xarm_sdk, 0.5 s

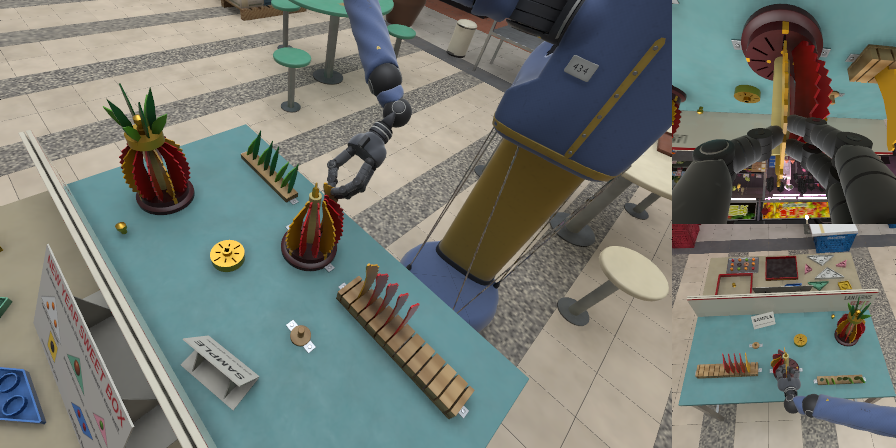R 686 -361 208, 82 -1 -58, 4 100 3, 0, tips 0 -11 176, 15 10 178, -15 10 178. Base. Camera 1217 12 813, -55 -36 -76, -67 74 13
arm.set_servo_cartesian([686.4, -360.7, 207.7, 176.6, 54.7, 174.9])
arm.set_gripper_position(0)
arm.move_thumb(0.0, -11.2, 175.9)
arm.move_index(15.2, 10.3, 177.7)
arm.move_middle(-15.2, 10.2, 177.9)
base.move(0.0, 0.0, 0.0)

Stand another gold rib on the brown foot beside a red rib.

arm.set_servo_cartesian([685.4, -361.2, 203.1, 176.5, 54.7, 174.4])
arm.move_thumb(0.0, -1.2, 171.6)
arm.move_index(15.2, 1.6, 173.9)
arm.move_middle(-15.2, 1.7, 174.3)
